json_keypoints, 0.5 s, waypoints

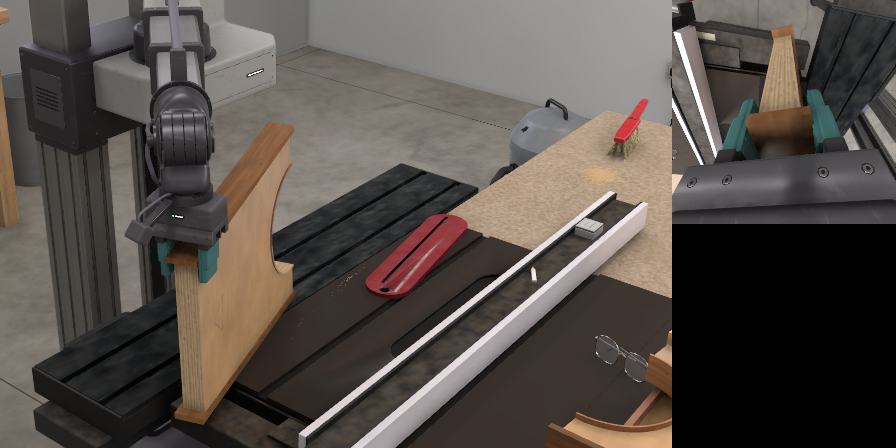R 545 -466 249, 0 -1 -100, -94 -34 0, 44. Camera 1441 -1339 955, -53 71 -46, 79 61 2
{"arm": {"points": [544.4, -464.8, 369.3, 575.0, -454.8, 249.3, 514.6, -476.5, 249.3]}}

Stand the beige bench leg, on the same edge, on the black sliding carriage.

{"arm": {"points": [434.4, -482.4, 371.1, 461.7, -482.0, 251.1, 407.5, -484.6, 251.0]}}
